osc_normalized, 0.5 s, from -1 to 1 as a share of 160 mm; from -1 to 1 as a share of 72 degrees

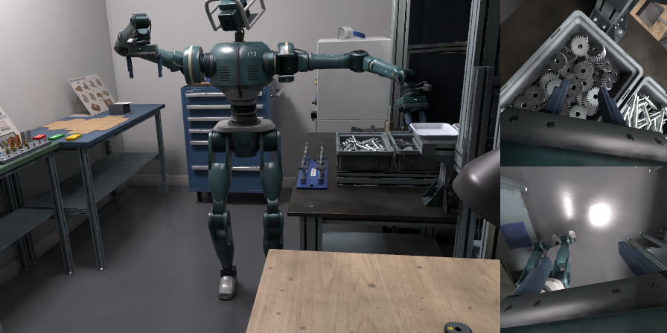R 309 -368 1227, 0 0 -100, 0 -100 0, 110. L 436 706 1003, 46 15 -88, 37 -93 4, 49. Base. Camera 2158 184 1410, -95 -7 -30, -6 100 -4

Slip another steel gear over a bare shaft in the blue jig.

[0.000, 0.000, 0.000, 0.000, 0.000, 0.000, -1.00, 0.100, 0.052, -0.026, 0.042, -0.024, 0.083, 0.11, 0.000, 0.000, 0.000]
